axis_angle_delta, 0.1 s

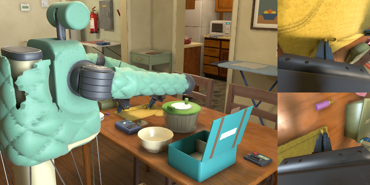R 625 370 23, 1 57 -82, 2 82 57, 4. L 842 281 28, -34 36 -87, -75 44 49, 3. Base. Camera -498 -1190 720, 62 74 -28, 76 -64 -1

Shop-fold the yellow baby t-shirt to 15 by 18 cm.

right position: 0.0 0.0 0.0; rotation: 0.99 0.14 0.01 0.5; gripper: 1.6
left position: 0.0 0.0 0.0; rotation: 0.34 -0.48 0.81 0.1; gripper: 1.6
